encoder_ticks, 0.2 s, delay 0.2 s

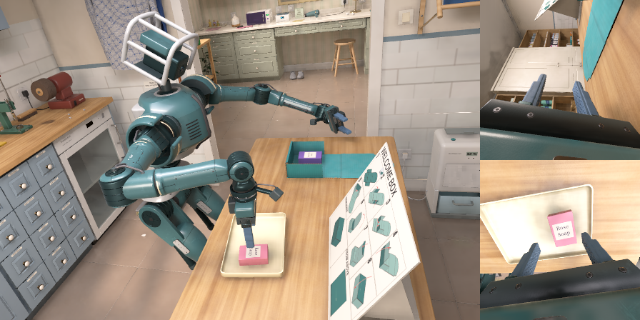R joints 121 77 -118 99 -83 92 10, 414 -444 972, -1 -1 -100, 18 -98 0, 76. L joints 69 42 -89 49 15 57 139, 665 225 967, 50 -86 7, 25 7 -97, 50. Torso joints 362. Base. Camera 658 -1138 1607, -29 83 -49, 96 25 -15
3423,2928,704,3178,1098,3091,2159,76,2839,2526,1041,2605,2217,2695,3633,50,362,0,0,2048

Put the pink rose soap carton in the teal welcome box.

3418,2933,703,3170,1091,3089,2149,76,2839,2526,1041,2605,2217,2695,3633,50,362,0,0,2048
